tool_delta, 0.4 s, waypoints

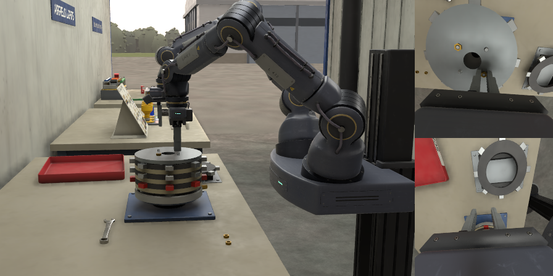R -138 250 1670, 0 100 -1, 99 0 10, 33. L -89 289 1449, 0 100 0, -10 0 99, 12. Base. Camera 1289, 0 18 98, 100 0 0

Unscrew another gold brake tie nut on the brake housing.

R500500500500500500500 L500500500500500426495 B500500500
